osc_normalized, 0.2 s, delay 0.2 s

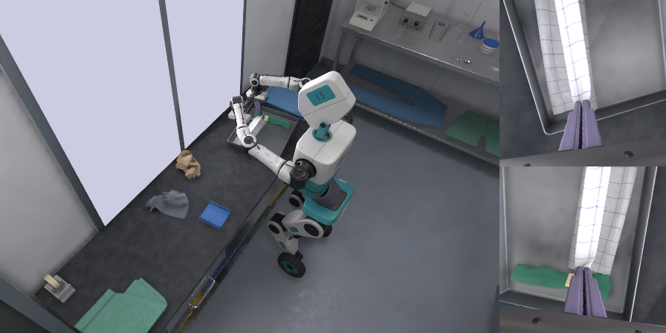R 574 -224 85, -19 -4 -98, 97 14 -20, 2. L 542 3 86, -17 -4 -98, -98 -14 17, 2. Base. Camera -290 1231 1639, 33 -53 -78, -81 -58 6

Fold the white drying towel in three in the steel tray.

[-0.099, -0.013, 0.049, -0.022, 0.103, 0.005, 1.00, -0.101, -0.015, 0.047, -0.019, 0.111, 0.000, 1.00, 0.000, 0.000, 0.000]
